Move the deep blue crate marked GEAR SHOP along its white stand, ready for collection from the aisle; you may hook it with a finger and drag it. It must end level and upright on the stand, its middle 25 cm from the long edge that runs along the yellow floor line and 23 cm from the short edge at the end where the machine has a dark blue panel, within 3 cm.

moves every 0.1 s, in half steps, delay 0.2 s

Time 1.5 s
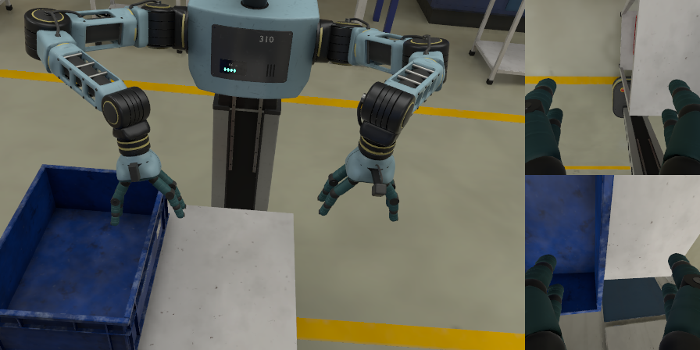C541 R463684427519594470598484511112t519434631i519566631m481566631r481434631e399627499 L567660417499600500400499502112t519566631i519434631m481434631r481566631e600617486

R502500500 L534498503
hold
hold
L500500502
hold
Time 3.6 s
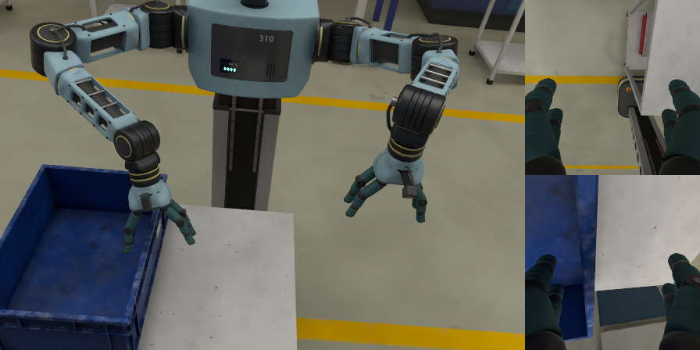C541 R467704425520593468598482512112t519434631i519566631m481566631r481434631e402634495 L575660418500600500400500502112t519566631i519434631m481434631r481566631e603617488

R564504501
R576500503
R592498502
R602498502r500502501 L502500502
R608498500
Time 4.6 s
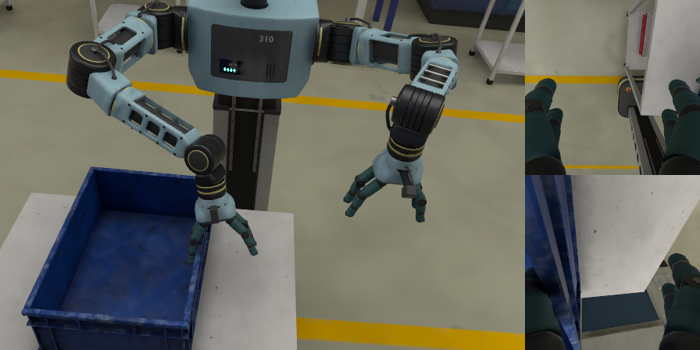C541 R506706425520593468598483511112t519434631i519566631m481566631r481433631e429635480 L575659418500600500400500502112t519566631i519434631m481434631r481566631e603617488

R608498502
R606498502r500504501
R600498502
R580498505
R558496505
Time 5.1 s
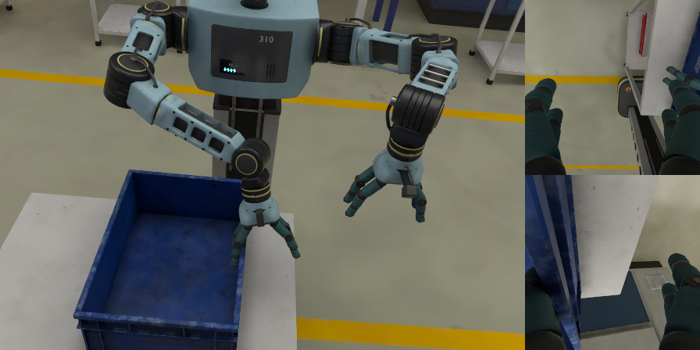C541 R526706425520593468598483511112t519434631i519566631m481566631r481434631e449637477 L575659418500600500400500502112t519566631i519434631m481434631r481566631e603617488

R532496503
Rr500502501
R502498502
hold
hold
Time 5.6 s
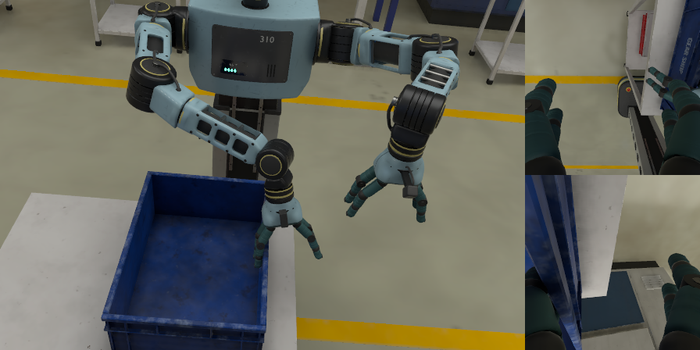C541 R534706425521592468598482512112t519435631i519566631m481566631r481435631e456638477 L575659418500600500400500502112t519566631i519434631m481434631r481566631e603617488

R492488502
R484474502t500499500r500501501
R476448502
R474424504r500499500 L498498504
R476400506r500498499
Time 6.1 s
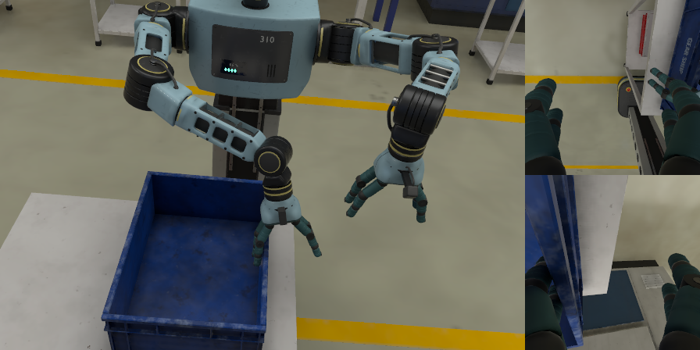C541 R532701425521592467598482512112t519434631i519566631m481566631r481436632e453636477 L575660418500600500400500502112t519566631i519434631m481434631r481566631e603617488

R478386512
R473382529
R465388547
R455402561
R451416565
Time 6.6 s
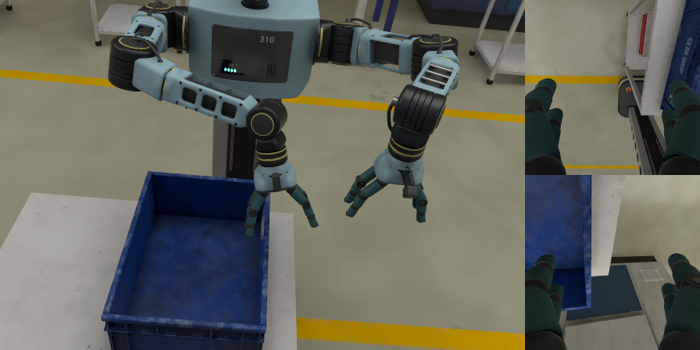C541 R526677430521592467598482512112t519434631i519566631m481566631r481434631e445624478 L575660418500600500400500502112t519566631i519434631m481434631r481566631e603617488

R459438555
R471458541
R484478524
hold
hold
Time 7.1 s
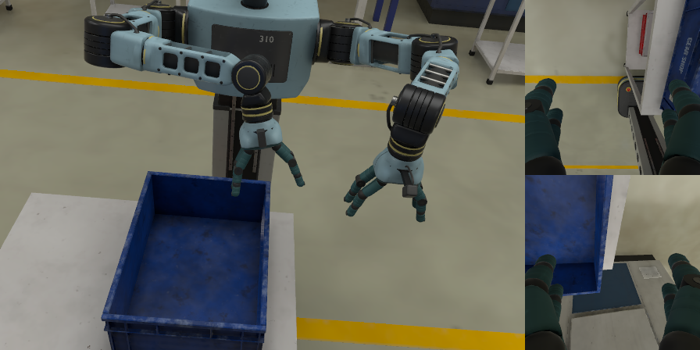C541 R519666439521592467598482512112t519434631i519566631m481566631r481434631e435618481 L575659418500600500400500502112t519566631i519434631m481434631r481566631e603617488

hold
hold
hold
hold
hold
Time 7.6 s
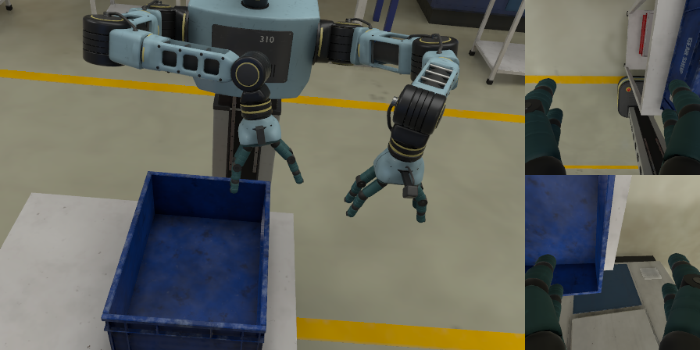C541 R519666439521592468598482512112t519434631i519566631m481566631r481434631e435617482 L575660418500600500400500502112t519566631i519434631m481434631r481566631e603617488

hold
hold
hold
hold
hold
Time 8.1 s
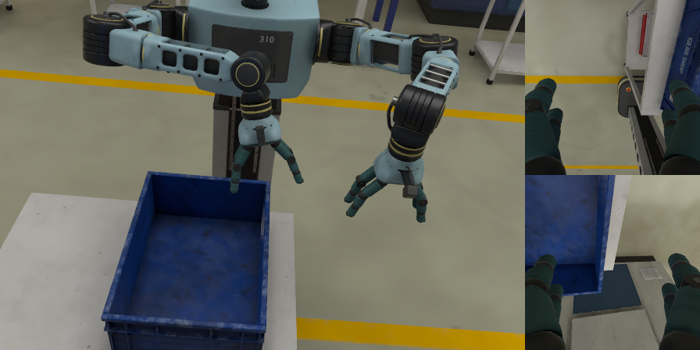C541 R519666439521592468598482512112t519434631i519566631m481566631r481434631e435617482 L575660418500600500400500502112t519566631i519434631m481434631r481566631e603617488

done
